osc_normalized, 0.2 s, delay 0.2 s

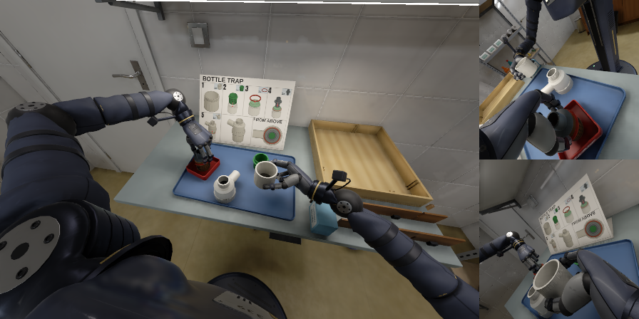R 434 104 122, -41 88 -24, 91 43 0, 61, tips 16 8 125, 24 83 125, 6 84 125, -10 42 56, -22 42 50. L 437 374 77, -2 -1 -100, 23 97 -1, 51, tips 15 -13 124, 24 -78 126, 6 -79 125, -10 -42 56, -22 -42 51. Camera 121 37 535, 60 31 -74, 46 -89 0

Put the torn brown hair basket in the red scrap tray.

[0.000, 0.000, 0.000, 0.000, 0.000, 0.000, 0.04, -0.011, -0.001, 0.000, 0.000, 0.000, 0.000, 0.000, 0.000, 0.000, 0.000, 0.000, 0.000, 0.000, 0.000, 0.000, 0.000, 0.000, 0.000, 0.000, 0.000, 0.000, -0.08, -0.001, 0.057, 0.003, 0.003, -0.032, 0.003, -0.002, -0.038, 0.004, 0.000, 0.000, 0.000, 0.000, 0.000, 0.000]
